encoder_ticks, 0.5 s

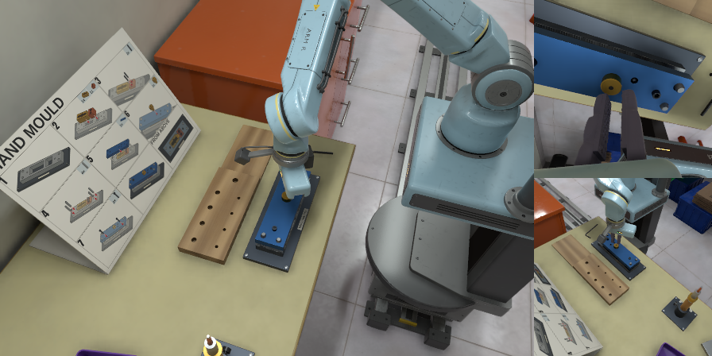R joints -4 51 59 107 144 -65 76, 424 334 823, 0 0 -100, 50 -87 0, 13. Torso joints 429. Camera 289 852 1520, 21 -58 -79, -95 -33 -1
2005,2630,2721,3266,3684,1308,2910,13,429

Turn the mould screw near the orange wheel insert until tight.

1972,2760,2846,3163,3640,1121,2454,13,430
